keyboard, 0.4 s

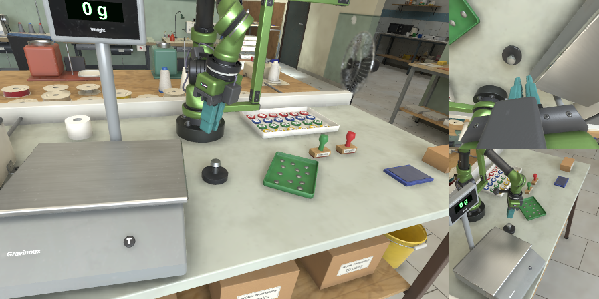R -17 245 546, -16 98 13, -62 0 -79, 12. Camera 412, 4 49 87, 100 -7 0

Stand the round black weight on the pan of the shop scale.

> d14 f35 w25 k7 e1 l8 z55
